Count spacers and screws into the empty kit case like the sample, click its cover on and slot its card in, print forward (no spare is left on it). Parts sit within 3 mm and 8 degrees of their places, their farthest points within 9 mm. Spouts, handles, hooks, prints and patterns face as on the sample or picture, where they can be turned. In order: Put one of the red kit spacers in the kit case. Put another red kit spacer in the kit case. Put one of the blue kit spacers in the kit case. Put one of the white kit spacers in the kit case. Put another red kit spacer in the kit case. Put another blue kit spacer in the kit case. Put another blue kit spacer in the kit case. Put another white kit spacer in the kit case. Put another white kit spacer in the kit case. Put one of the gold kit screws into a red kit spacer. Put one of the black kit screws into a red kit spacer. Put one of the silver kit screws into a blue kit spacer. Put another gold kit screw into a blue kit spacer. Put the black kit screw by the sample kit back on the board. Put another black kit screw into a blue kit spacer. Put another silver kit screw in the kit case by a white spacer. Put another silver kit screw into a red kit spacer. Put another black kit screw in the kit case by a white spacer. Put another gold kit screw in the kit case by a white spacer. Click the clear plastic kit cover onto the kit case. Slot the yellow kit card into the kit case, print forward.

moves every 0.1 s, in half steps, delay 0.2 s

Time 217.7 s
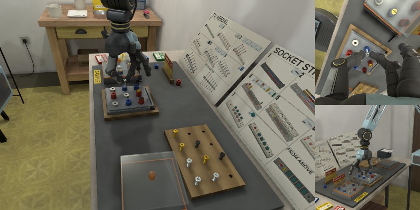C538 R477595410503600504569495572009t500482676i530594676m500515678r470594676e453432344

R501518498t500499500m500501500
R501512498
R500506500t500499500
Rt500499500m500501500
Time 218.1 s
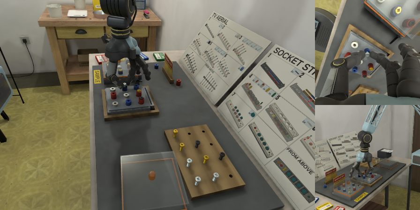C538 R477599410503600504569495572012t500482676i530594676m500516678r470594676e454434346

Rt500497500m500503500
Rt500493500i500510495m500507500r500510495
Rt500494500i500517491m500506500r500517491
Rt500497500i500517491m500503500r500517491
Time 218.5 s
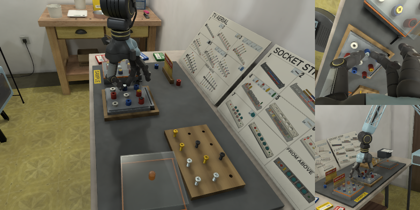C538 R477599410503600504569495572015t500480676i530594676m500518678r470595676e454434346

Ri500516489r500516489
R501488498i500514489r500514490
R503476495498502499500i500512491r500511491
R521472475498508499500i500507495r500507494
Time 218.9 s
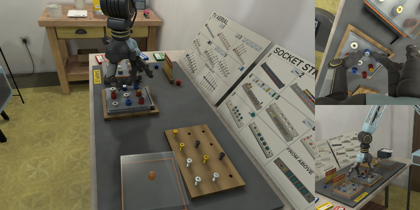C538 R477599410503600504569495572024t500475676i530614665m500523678r470615665e454433346

R542476450500514500500i500503497
R560484431502520501500r500505496
R567490423500526500500i500501499r500505496
R567498419499528502500i500503497e526494455
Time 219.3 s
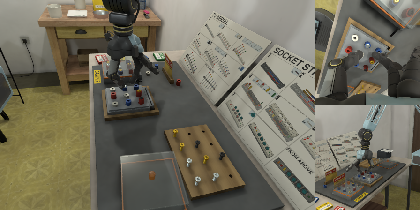C538 R483594402504600504575495566024t500475676i530623659m500522678r470620661e454429338

R569498420499528502500i500503497e526496455
R573498417500528500500i500505496e523496460
R569500420498528499500i500503497e521498464
R566502420498528499500e522500466
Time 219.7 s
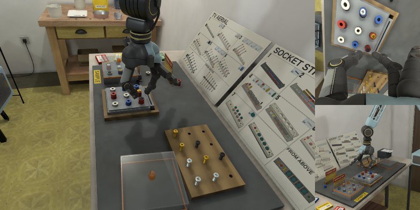C538 R498593385504600503587496549024t500475676i530620661m500522678r470624657e460428328

R565504422500526500500i500504496
R558504432500524500500i500503497
R551506444498520499500
R541506457498516499500
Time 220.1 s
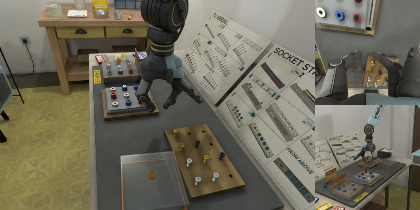C538 R513593368504600502595496530024t500475676i530620661m500522678r470625657e465428321

R533506463500512500500i500503497
R523508472500506500500
R514510480i500503497
R508510491499502497500i500503497
